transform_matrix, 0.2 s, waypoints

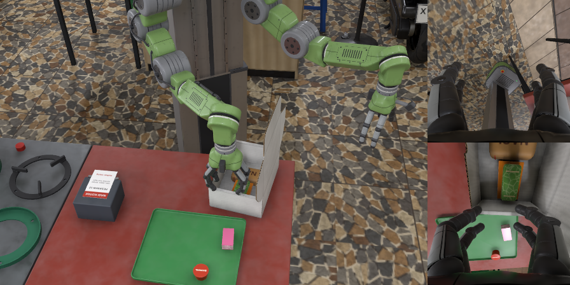R 426 -128 114, 0 1 -100, 55 83 1, 57, tips 18 -37 147, 18 37 147, -18 36 146, -18 -36 146. L 404 386 146, 1 0 -100, 57 -82 0, 126, tips 18 74 147, 18 -74 147, -18 -74 147, -18 74 147. Base. Camera 1348 -449 1179, -70 22 -68, 33 94 -4
right matrix: -0.833 0.553 -0.002 0.426 0.553 0.833 0.011 -0.128 0.007 0.008 -1.000 0.114; gripper: 0.057; thumb: 0.018 -0.037 0.147; index: 0.018 0.037 0.147; middle: -0.018 0.036 0.146; ring: -0.018 -0.036 0.146
left matrix: 0.821 0.571 0.007 0.404 0.571 -0.821 -0.001 0.386 0.005 0.005 -1.000 0.146; gripper: 0.126; thumb: 0.018 0.074 0.147; index: 0.018 -0.074 0.147; middle: -0.018 -0.074 0.147; ring: -0.018 0.074 0.147
base: 0.000 0.000 0.000

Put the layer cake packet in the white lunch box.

right matrix: -0.870 0.493 0.002 0.468 0.493 0.870 0.003 -0.159 0.000 0.004 -1.000 0.100; gripper: 0.059; thumb: 0.018 -0.038 0.147; middle: -0.018 0.038 0.146; ring: -0.018 -0.037 0.146
left matrix: 0.821 0.571 0.006 0.405 0.571 -0.821 0.000 0.386 0.005 0.004 -1.000 0.145
